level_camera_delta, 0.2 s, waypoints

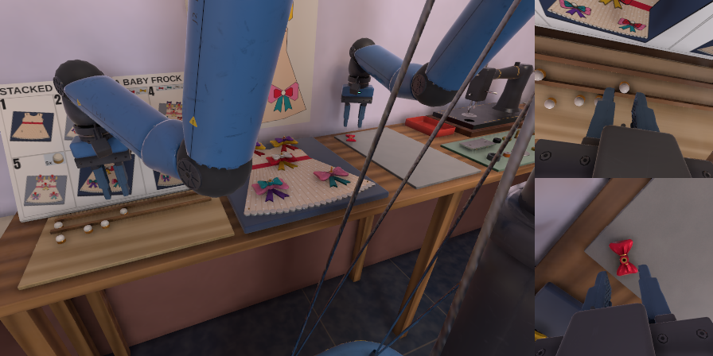R 288 329 941, 0 100 0, 98 0 -20, 36. L -325 328 520, 1 100 0, 93 -1 36, 24. Base. Camera 389, 0 50 87, 100 1 0

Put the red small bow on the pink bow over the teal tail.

R503503504501499500500 L500500499499500500500 B500500500
